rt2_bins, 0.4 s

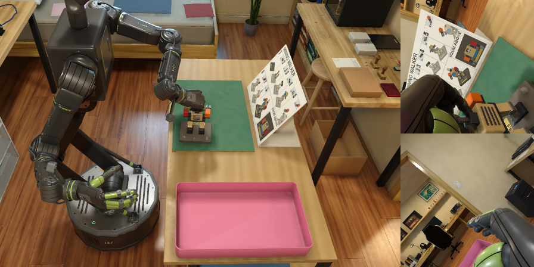R 219 -539 1097, 87 49 4, 49 -87 10, 96, tips 15 -12 123, 21 106 124, 4 106 125, -13 107 122, -28 104 102. L 450 -79 966, 10 50 -86, -99 8 -7, 2, tips 13 -37 122, 16 -63 124, 7 -45 63, -10 -43 56, -22 -42 51. Base. Camera 383 -1183 1963, 6 69 -72, 100 -4 4

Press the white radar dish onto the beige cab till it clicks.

0 128 128 128 128 128 128 0 128 128 128 128 128 128 128 128 128 128 128 128 128 128 128 128 128 130 128 128 128 255 128 128 128 128 128 128 128 128 128 128 128 128 128 128 128 128 128 128
